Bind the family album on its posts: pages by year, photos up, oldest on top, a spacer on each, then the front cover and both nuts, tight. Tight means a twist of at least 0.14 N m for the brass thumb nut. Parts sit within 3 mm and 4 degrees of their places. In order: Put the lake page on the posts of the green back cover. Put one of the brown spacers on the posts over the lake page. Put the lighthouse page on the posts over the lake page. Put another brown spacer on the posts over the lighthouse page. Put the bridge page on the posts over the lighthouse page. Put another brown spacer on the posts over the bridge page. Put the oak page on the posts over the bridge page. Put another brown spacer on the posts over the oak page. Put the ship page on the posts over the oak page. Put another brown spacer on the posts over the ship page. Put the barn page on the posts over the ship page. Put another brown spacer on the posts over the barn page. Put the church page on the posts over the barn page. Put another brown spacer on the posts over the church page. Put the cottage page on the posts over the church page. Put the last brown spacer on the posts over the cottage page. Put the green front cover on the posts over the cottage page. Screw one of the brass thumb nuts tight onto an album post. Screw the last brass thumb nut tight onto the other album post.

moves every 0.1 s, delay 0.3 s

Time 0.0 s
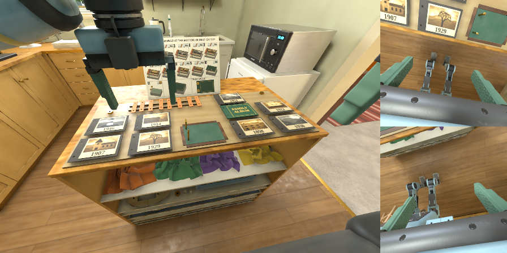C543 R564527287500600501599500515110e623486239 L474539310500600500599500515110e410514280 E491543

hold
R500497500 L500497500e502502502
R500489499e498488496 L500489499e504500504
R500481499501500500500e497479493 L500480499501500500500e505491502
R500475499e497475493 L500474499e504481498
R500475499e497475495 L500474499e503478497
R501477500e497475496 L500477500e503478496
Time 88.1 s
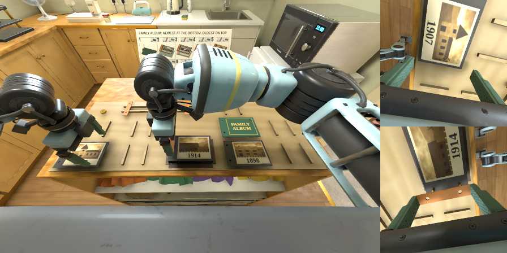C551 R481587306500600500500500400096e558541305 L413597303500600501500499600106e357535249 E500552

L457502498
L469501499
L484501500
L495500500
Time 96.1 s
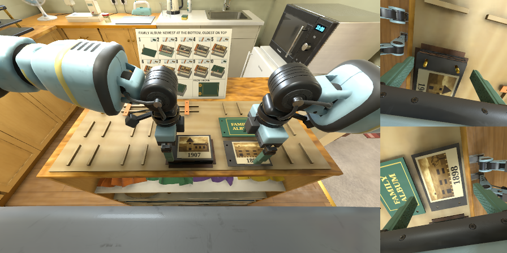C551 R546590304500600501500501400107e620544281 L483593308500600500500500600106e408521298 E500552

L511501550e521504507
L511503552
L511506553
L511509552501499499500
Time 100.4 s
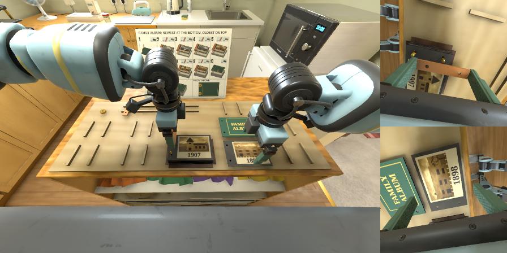C551 R546590304500600501500501400107e620544281 L483590309501600501500499600095e408519297 E500552

hold
hold
L500506500
L501511500
L501512500
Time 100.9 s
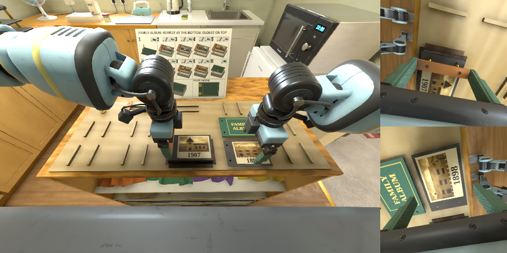C551 R546590304500600501500501400107e620544281 L482590305500600500500500600095e406519296 E500552

L500508500
L500505500
hold
L500500500
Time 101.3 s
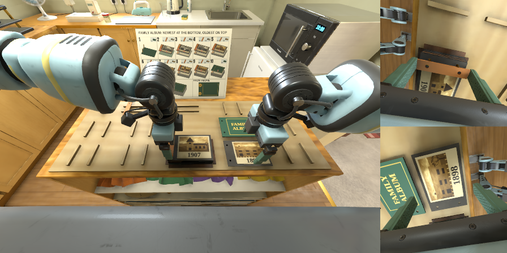C551 R546590304500600501500501400107e619544281 L482594305500600500500500600095e407521297 E500552

hold
L500501500
L500508500
L500515500
L500512500
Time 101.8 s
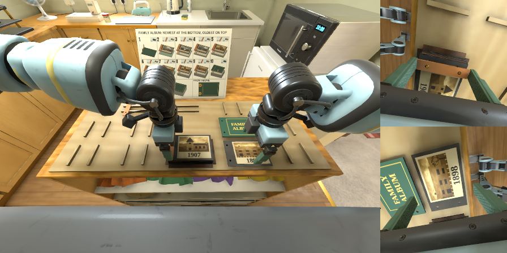C551 R546590304500600501500501400107e620544281 L482595305500600500500500600095e407522297 E500552

L500505500501500500514
L500501500500500500511
hold
hold
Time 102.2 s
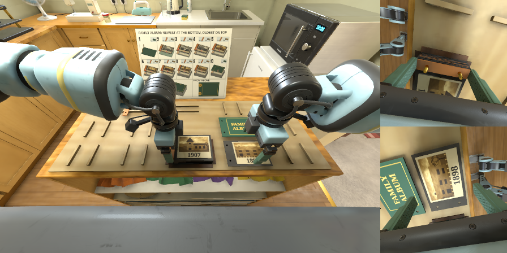C551 R546590304500600501500501400107e620544281 L482599305501600500500500600102e407524298 E500552

hold
hold
L499490501
R499501500 L496481503e497488495
R492503500 L490481509e491487493
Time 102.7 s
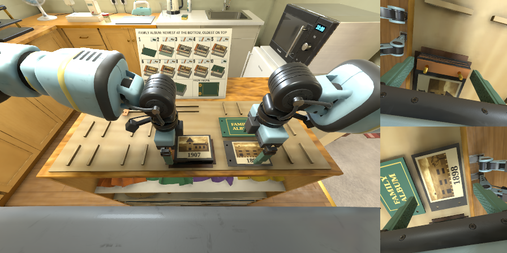C551 R546590304500600501500501400107e620544281 L482599305500600500500500600106e407524298 E500552

R483506500 L483487516
R474508500e479502518 L474494525
R469509501e475502520 L467497531
R474509501e478503516 L463500535
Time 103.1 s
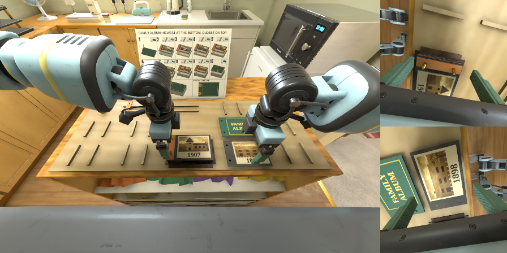C551 R541591304500600500500500400107e617545284 L476591310500600500500500600106e403520295 E500552

R482507500 L463500536
R491503500 L463501536
R497501500500499500500 L462502536
R500500500 L462504536
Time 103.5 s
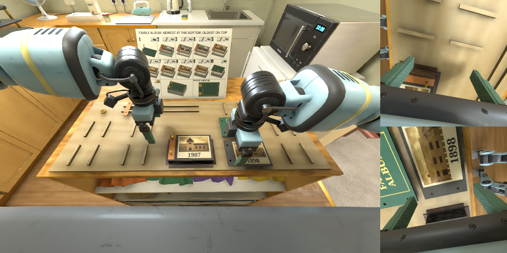C551 R532595304500600500500500400107e608546291 L463592324501600500500500600106e394523291 E500552

L462505536501499500500
L463507536
L463508536
L463508536
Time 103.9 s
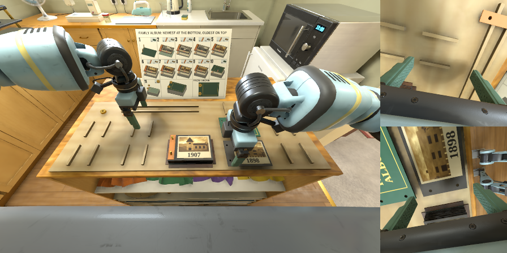C551 R531595304500600500501500400107e607546291 L447593339501600500500500600106e389527289 E500552

L465507535
L471506529
L479505520500499501500e508502506
L490502511
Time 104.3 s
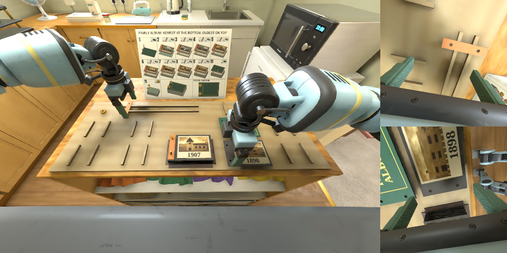C551 R531595304500600500501500400107e607546291 L431597355501600500500500600106e389531290 E500552

hold
hold
hold
R501511500500501500500
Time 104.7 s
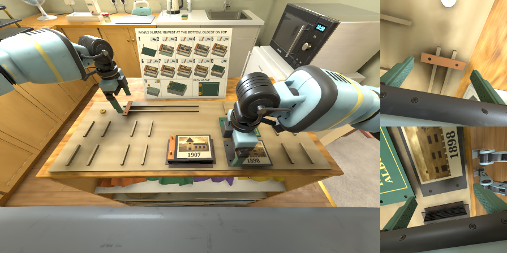C551 R531594304500600500501500400107e607546291 L425597360500600500499500600106e391531291 E500552

R502520500
R502520499
R500514499
R500508500
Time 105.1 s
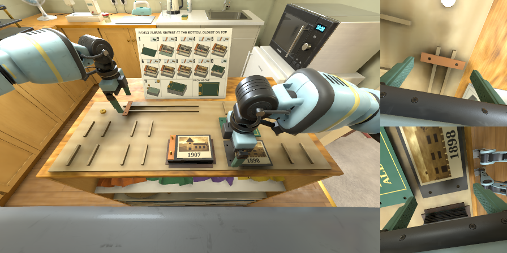C551 R531599304500600500500500400107e608548291 L425597360500600500499500600106e391531291 E500552

R500504500
hold
hold
R500500500500500500488
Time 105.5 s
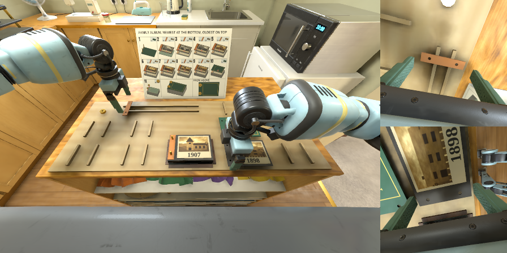C551 R531603304500600500500500400107e608551290 L425597360500600500499500600106e391531291 E500552

hold
hold
hold
hold
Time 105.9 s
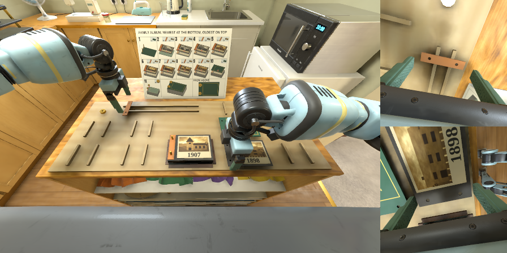C551 R531603304500600500500500400100e608551290 L425597360500600500499500600106e391531291 E500552

R500500500500500500494
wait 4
R499491500
R496482501
R489479501
R480481501
R470482502e471487517
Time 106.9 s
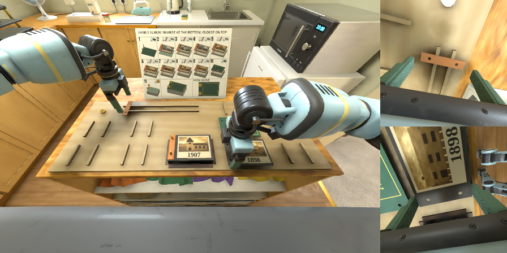C551 R531599304500600500500500400100e607549291 L425597360500600500499500600106e391531291 E500552

R462483503 L499501500
R457486503
R453489502
R452491502501500500500
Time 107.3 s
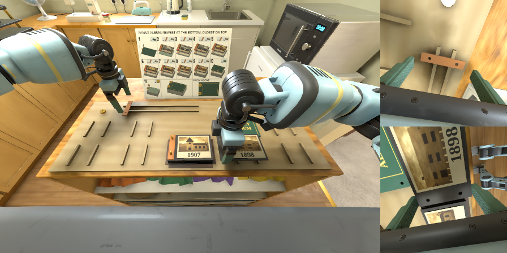C551 R516591305500600500500500400100e596544298 L425598360500600500499500600106e391531291 E500552

R452494503
R452497503
R454499502
R463499501
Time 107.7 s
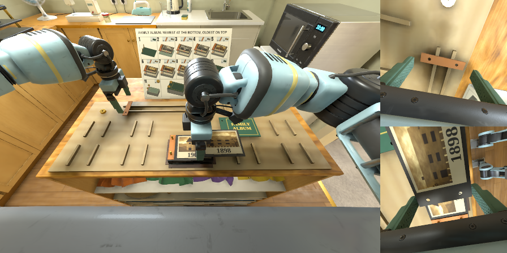C551 R495587305500600500500500400100e575542304 L425598360500600500499500600106e391531291 E500552

R474500501
R487500501
hold
hold
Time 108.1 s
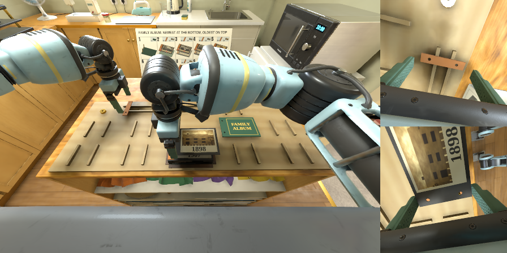C551 R482587306500600500500500400100e559541305 L425598360500600500499500600106e391531291 E500552

hold
R501506500
R501511500
R501512500
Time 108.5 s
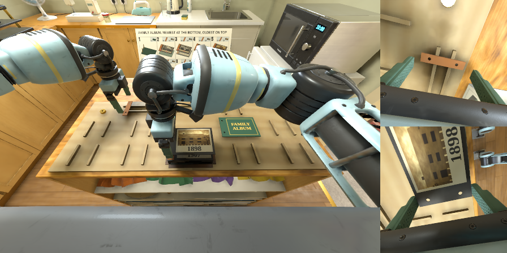C551 R481587306500600500500500400100e558541305 L425598360500600500499500600106e391531291 E500552

R500509500
hold
hold
hold
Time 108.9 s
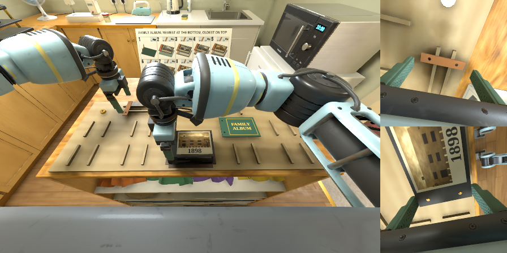C551 R481591306500600500500500400100e559544305 L425598360500600500499500600106e391531291 E500552

R500507500 L500510500
R500513500 L500519500500501500500
R500511500 L500520500
R500504500500500500514 L500513500
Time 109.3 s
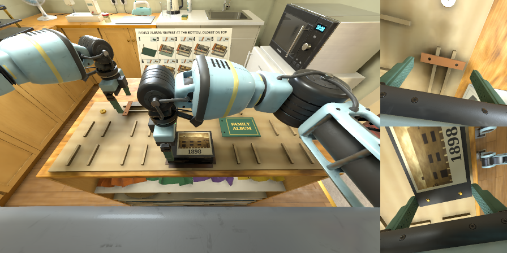C551 R481593306500600500500500400100e558544305 L425599360500600500499500600106e391532292 E500552

R500501500500500500507 L500507500
L500503500
hold
L500501500500500500484
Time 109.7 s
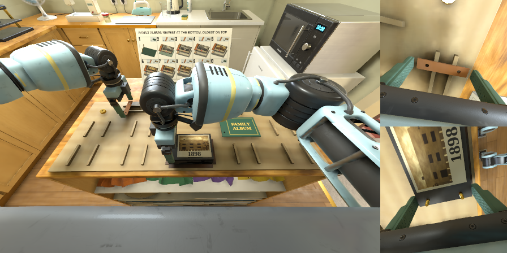C551 R481596306500600500500500400107e559546305 L425605360500600500500500600106e391535292 E500552

L500500500
hold
hold
hold
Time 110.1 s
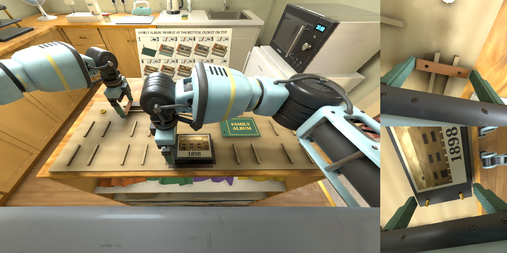C551 R481596306500600500500500400107e559546305 L425606360500600500500500600096e391535292 E500552

L500500500500500500494
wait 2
R502490501 L501491499
R505482502 L504482496
R512482506 L511478489
R521488511 L519481481
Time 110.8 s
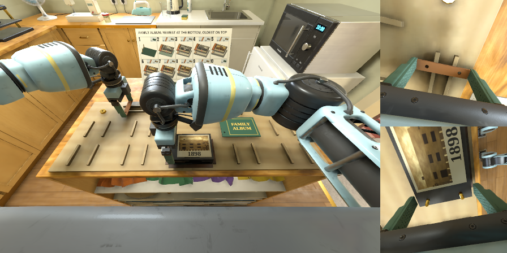C551 R481594306500600500500500400107e559545305 L425604360500600500500500600095e391535292 E500552

R532493518 L527485474
R541498522 L533487469
R545501524 L536488466
R546503524 L537489465e501487498
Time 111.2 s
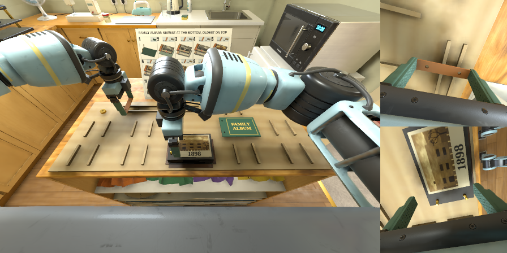C551 R490588311500600500500500400107e567542305 L433596352500600500500500600095e389530290 E500552

R546506524 L537491465e505487501
R545508524 L537493465
R545510524499500500500 L537495464
R543511523 L537497464
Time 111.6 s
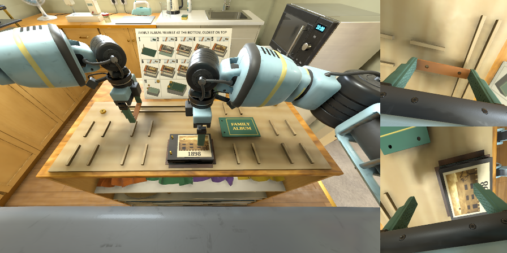C551 R512590323500600500500500400107e584544302 L450591336500600500499500600095e389525289 E500552

R536509519 L537498464500501500500
R525507513 L538499465
R513504507 L537500465e524492510
L536501466e524490509
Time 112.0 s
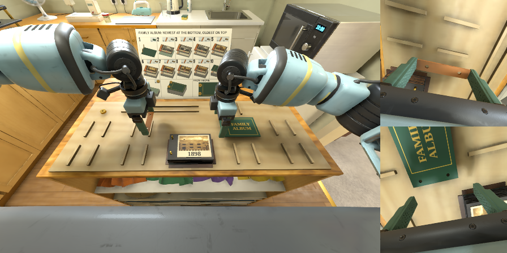C551 R527594332499600500500500400107e597546297 L464590322499600500500500600095e394522291 E500552

Re500496500 L529501472
L521500480
L511499489
hold
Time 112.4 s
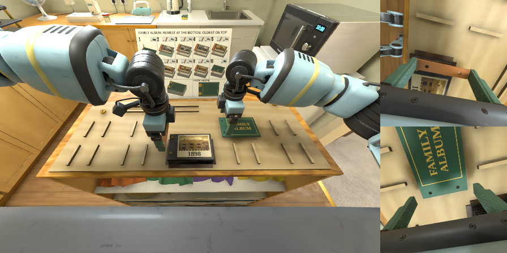C551 R531595333500600500500500400107e599546296 L479590308499600500500500600095e405518295 E500552

hold
hold
L500506501
L500511501
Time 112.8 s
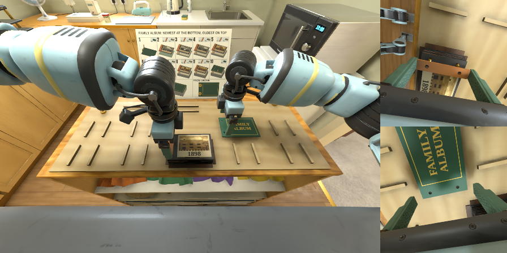C551 R531595334500600500500500400107e599545296 L482590305500600500500500600095e407518296 E500552

L500512500
L500508500
L500504500
hold
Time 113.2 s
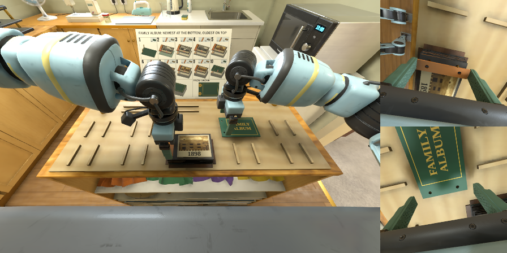C551 R531595334500600500500500400107e599545296 L482593305500600500500500600095e407520297 E500552

hold
R500509500 L500506500
R500518500 L500511500
R501519500 L500509500
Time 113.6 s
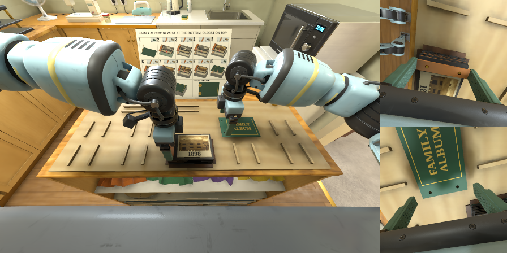C551 R531595334500600500500500400107e599545296 L482595305500600500500500600095e407521297 E500552

R501514500 L500504501500500500514
R500508500 L500501500500500500511
hold
L500500500
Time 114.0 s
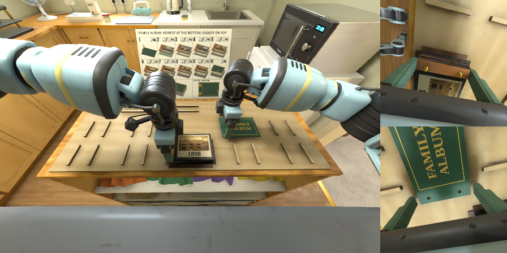C551 R531602334500600500500500400107e599549296 L482598305500600500500500600099e408522298 E500552

R500500500
R500500500500500500488
hold
hold
hold
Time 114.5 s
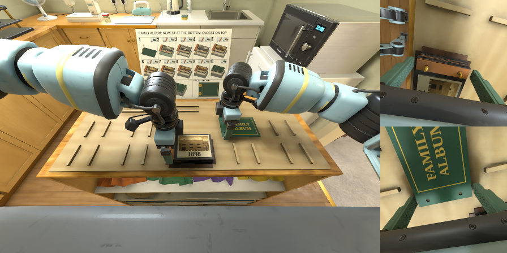C551 R531603334500600500500500400106e599549296 L482598305500600500500500600106e408523298 E500552

hold
R500500500500500500494
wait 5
L498490501
R500499500 L495481503
R499491499 L486481508
R496481498 L476487513
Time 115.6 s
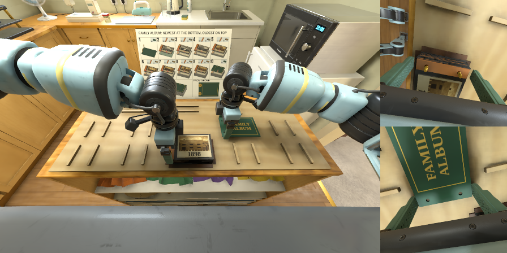C551 R531603334500600500500500400100e599549296 L481595306500600500500500600106e407522297 E500552

R487478494 L465493520
R478480489 L457498525e468503484
R467482484 L452501528e467504482
R460484479 L452500529500500500460
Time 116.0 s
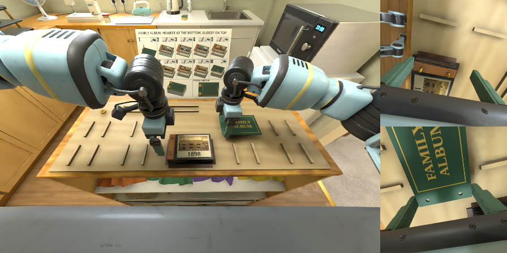C551 R527596332500600500500500400100e597547297 L470590313500600500500500600106e398520293 E500552

R456486476 L451500529500500500460
R456490476 L451502528500500500460
R455492476501500500500 L452503528501500500460
R454494476e460493508 L452505528501499501465e485506488
